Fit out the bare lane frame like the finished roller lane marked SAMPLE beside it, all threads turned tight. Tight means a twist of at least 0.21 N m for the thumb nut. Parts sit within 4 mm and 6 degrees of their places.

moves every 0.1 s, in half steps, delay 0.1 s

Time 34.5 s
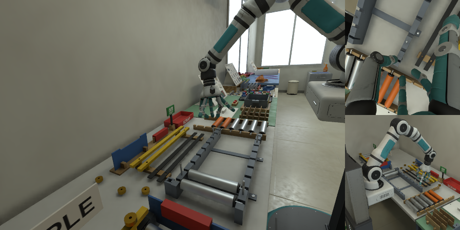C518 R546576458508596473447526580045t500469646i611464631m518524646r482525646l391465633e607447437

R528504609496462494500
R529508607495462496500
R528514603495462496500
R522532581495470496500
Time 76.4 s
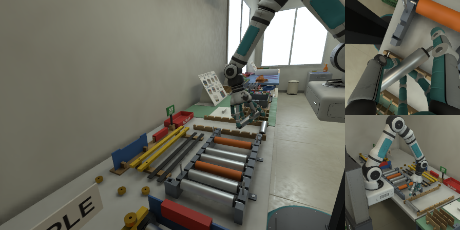C518 R584583448519595476456530585029t500477646i593469643m512519645r488519645l406469643e619438433

R442482437522552509500t500512494i497501501m500492497
R441482434521552511500i498501501r500490496
R440482436519552512500t500512494m501493498
R442482437516552513500
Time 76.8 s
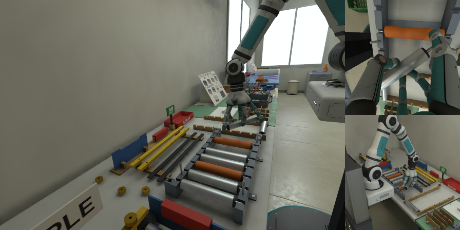C518 R570580434506599489490512599029t500476646i589471645m512518645r487518646l411471645e621434422

R446482438515552515500m502493498r500491496
R447482441513550516500t500511494r499491496
R450490444511546515500
R454500448511542515500t500513494r499490497
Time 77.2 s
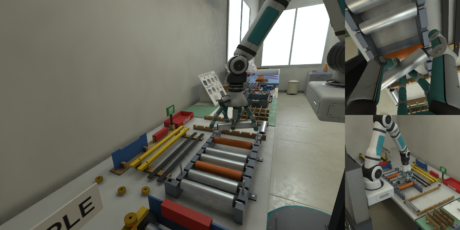C518 R557577421494600501526501596030t500476646i589471645m512518645r487518645l411471646e622433413

R460518455507536514500t500515493m501491498r500489496
R473548471503524512500t500516492m501490497r501488495
R488570486501514507500m501491497
R500564496t500514493m502491497r500489496
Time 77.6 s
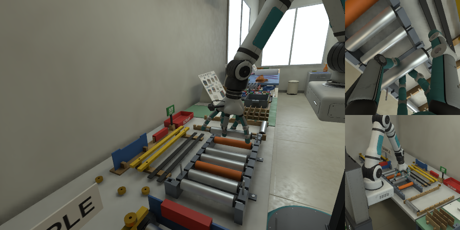C518 R548582412486599509550499587029t500476646i589471645m512518645r487518645l411471646e615436407

R503542499
R504518502t500513494m503493498r499490497
hold
R504498502t500512494m504493498r498491496
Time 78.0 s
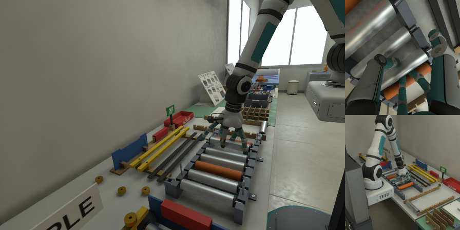C518 R548592411485598510552499586030t500476646i589471645m512518645r487518646l411471646e607441407

hold
R504502502t500511494m504494499r498492497
R506512502500498500500t500514493m503493498r498491497
R506520502t500515492m501492497r499489496
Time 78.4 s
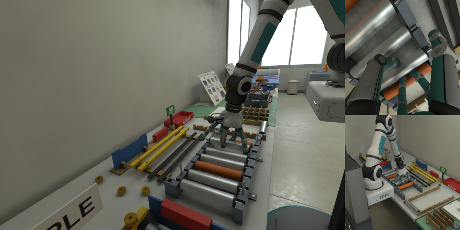C518 R548592412485598510552499586030t500476646i589471645m514518645r486518645l411471646e607441407

R504522502t500516491m500490496r500488495
R504518500
R504508500t500517491m499490496r501488495
Rt500518491m498489496r501488495
